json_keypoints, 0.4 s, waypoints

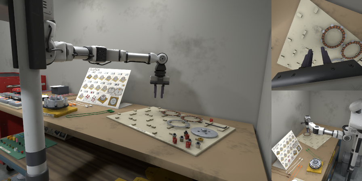R 815 -286 121, 0 1 -100, 40 -91 -1, 28. Base. Camera -174 -592 299, 90 42 -14, 43 -90 4
{"arm": {"points": [815.4, -287.4, 240.6, 805.3, -263.9, 120.9, 824.9, -308.2, 120.4]}, "base": [0.0, 0.0, 0.000]}

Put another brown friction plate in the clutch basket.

{"arm": {"points": [829.6, -314.9, 180.0, 821.0, -291.2, 60.3, 839.8, -335.9, 59.9]}, "base": [-0.6, 0.4, 0.000]}
